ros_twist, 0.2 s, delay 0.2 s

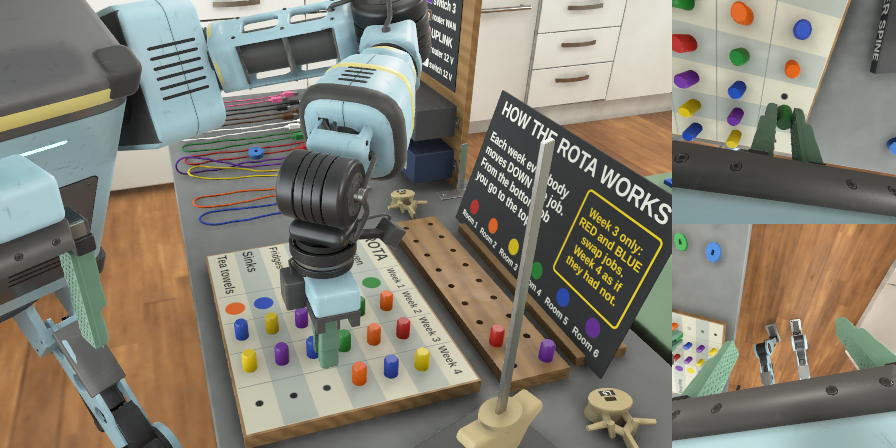R 492 -109 1043, 0 0 -100, 0 -100 0, 110. L 447 213 823, 0 0 -100, 87 -50 0, 16. Base. Camera 831 -164 1307, -60 62 -51, 72 69 -1

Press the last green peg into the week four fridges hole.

right_twist: {linear: {x: 0.000, y: 0.000, z: 0.000}, angular: {x: 0.00, y: 0.00, z: 0.00}}
right_gripper: {position: 0.110}
left_twist: {linear: {x: 0.003, y: -0.004, z: -0.087}, angular: {x: 0.00, y: 0.00, z: 0.00}}
left_gripper: {position: 0.000}
cmd_vel: {linear: {x: 0.000, y: 0.000}, angular: {z: 0.00}}
